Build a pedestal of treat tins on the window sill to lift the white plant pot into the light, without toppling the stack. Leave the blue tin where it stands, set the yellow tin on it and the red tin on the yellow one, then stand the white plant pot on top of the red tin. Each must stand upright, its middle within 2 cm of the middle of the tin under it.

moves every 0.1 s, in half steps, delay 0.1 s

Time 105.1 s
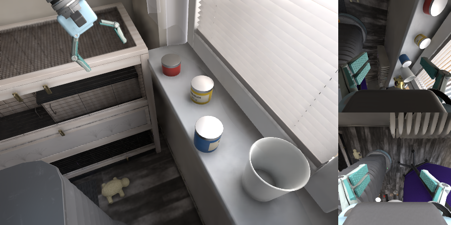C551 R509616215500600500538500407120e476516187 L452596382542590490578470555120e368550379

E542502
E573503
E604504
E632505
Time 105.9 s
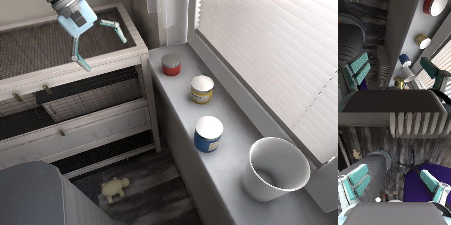C551 R509616215500600500538500407120e476516187 L452596382542590490578470555120e368550379

E651507
E630505
E601504
E567503
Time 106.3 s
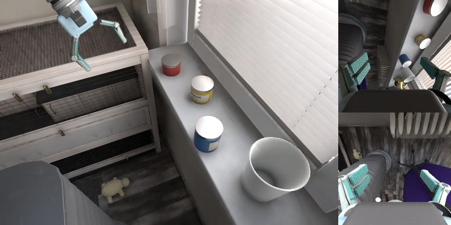C551 R509616215500600500538500407120e476516187 L452596382542590490578470555120e368550379

hold
hold
hold
hold
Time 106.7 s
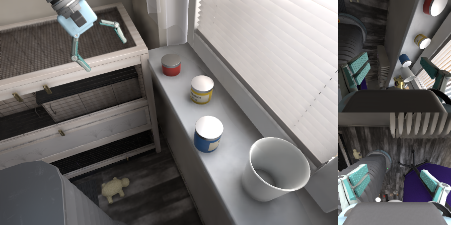C551 R509616215500600500538500407120e476516187 L452596382542590490578470555120e368550379

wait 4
L505504508504504498500
L511510519510512492500
L519516534519518486500
L527522546526524481500
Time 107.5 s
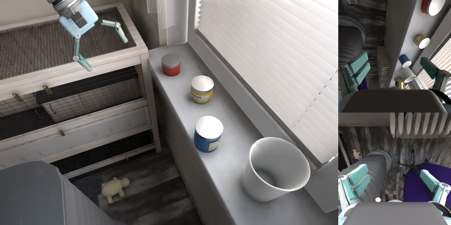C551 R509616215500600500538500407120e476516187 L453597384545589491580465549120e368555380

L538532558536530478500e513592513
L547540564543534478500e522610510
L557546566550534478500
L568554561555534481500
